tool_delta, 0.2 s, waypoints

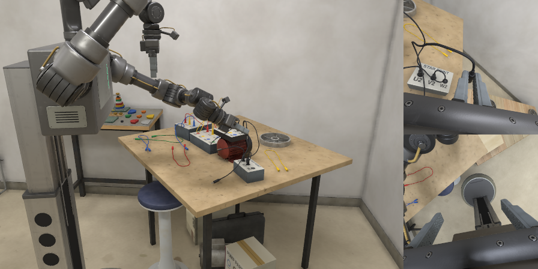R -180 185 1226, 0 100 0, 10 0 -99, 110. L 185 450 1306, 84 52 18, 35 -26 -90, 10. Base. Camera 709, 0 34 94, 100 0 0

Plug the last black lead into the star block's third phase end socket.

L479490533521505503490 B500500500
